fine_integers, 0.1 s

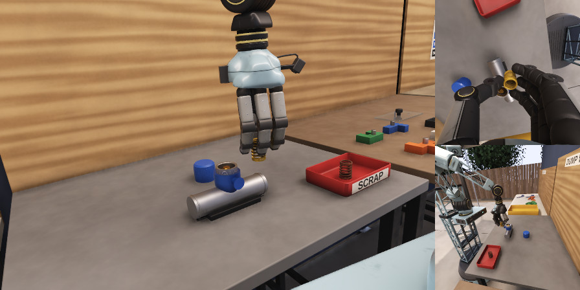R 556 -70 149, 1 -1 -100, -97 23 -1, 24, tips 0 -18 175, 30 17 177, 0 29 179, -30 16 177. Camera 28 210 329, 90 -33 -30, -37 -93 -9
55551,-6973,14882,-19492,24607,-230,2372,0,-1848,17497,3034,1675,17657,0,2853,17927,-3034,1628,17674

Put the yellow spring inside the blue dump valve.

57181,-4399,16421,-22063,22371,-67,872,0,-1052,17159,3034,1568,17561,0,1622,17559,-3034,1516,17577
